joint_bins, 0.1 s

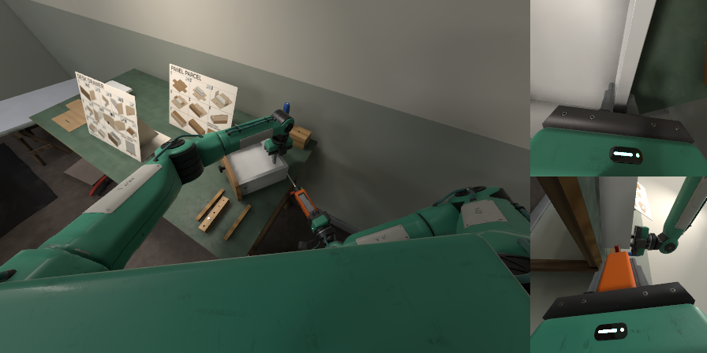R joints 46 53 -121 120 -73 -79 20, 418 -184 55, 94 33 -1, -6 19 98, 42. L joints 69 -6 -86 52 69 -85 79, 639 -112 41, -3 4 -100, 33 -94 -5, 15. Torso joints 671. Base. Head -6 55. Camera 126 -10 670, 56 -5 -83, -10 -100 0

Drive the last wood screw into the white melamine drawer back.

127 129 128 129 127 127 128 75 128 128 128 128 128 128 128 0 128 128 128 128 128 128
